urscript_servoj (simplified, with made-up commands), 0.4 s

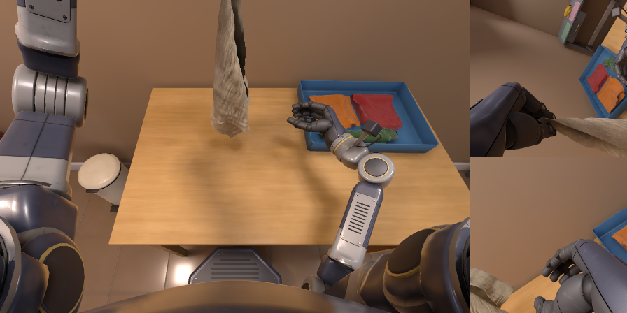R joints 48 -5 -23 114 64 -60 21, 485 -163 1085, 41 89 -21, 91 -42 0, 30, tips 15 24 124, 21 69 125, 4 70 125, -12 70 121, -28 72 109. L joints 17 87 -32 80 81 -87 -45, 544 11 1365, 52 -24 -82, 6 97 -24, 0, tips 14 -48 124, 22 -52 126, 4 -49 125, -13 -47 121, -28 -49 110. Torso joints 677. Base. Head 0 60. Camera 100 0 1521, 50 0 -87, 0 -100 0
right: servoj([0.8345, -0.0907, -0.4012, 1.9810, 1.1224, -1.0413, 0.3592])
right: rq_move(175)
right: set_thumb([0.015, 0.024, 0.124])
right: set_index([0.021, 0.069, 0.125])
right: set_middle([0.004, 0.070, 0.125])
right: set_ring([-0.012, 0.070, 0.121])
right: set_little([-0.028, 0.072, 0.109])
left: servoj([0.3000, 1.5152, -0.5529, 1.3995, 1.4146, -1.5198, -0.7852])
left: rq_move(255)
left: set_thumb([0.014, -0.048, 0.124])
left: set_index([0.022, -0.052, 0.126])
left: set_middle([0.004, -0.049, 0.125])
left: set_ring([-0.013, -0.047, 0.121])
left: set_little([-0.028, -0.049, 0.110])
set_torso([0.677])
set_base([0.000, 0.000, 0.0000])
set_head([0.0000, 1.0449])

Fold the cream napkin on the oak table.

right: set_middle([0.003, 0.069, 0.125])
right: set_ring([-0.012, 0.071, 0.121])
right: set_little([-0.027, 0.072, 0.109])
left: servoj([0.3167, 1.4589, -0.5202, 1.4543, 1.3587, -1.4654, -0.5066])
left: set_thumb([0.019, -0.076, 0.110])
left: set_index([0.019, -0.031, 0.117])
left: set_middle([0.005, -0.041, 0.121])
left: set_little([-0.028, -0.050, 0.110])
